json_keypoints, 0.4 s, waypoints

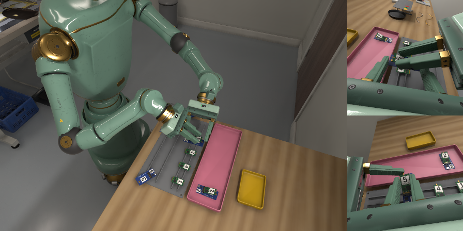R 639 -201 90, 81 10 -58, 12 -99 0, 21. L 632 -188 78, 11 -88 -46, -99 -12 0, 69. Camera 785 -662 732, -30 60 -74, 89 45 0
{"right": {"points": [542.2, -212.8, 158.9, 636.9, -180.4, 89.6, 641.9, -221.0, 89.5]}, "left": {"points": [619.5, -82.3, 134.2, 588.2, -193.1, 78.2, 676.6, -182.4, 78.5]}}

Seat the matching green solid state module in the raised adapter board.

{"right": {"points": [542.7, -213.2, 158.6, 638.2, -186.1, 89.6, 641.8, -215.8, 89.5]}, "left": {"points": [618.9, -82.1, 134.2, 581.6, -193.6, 78.2, 681.9, -181.4, 78.5]}}
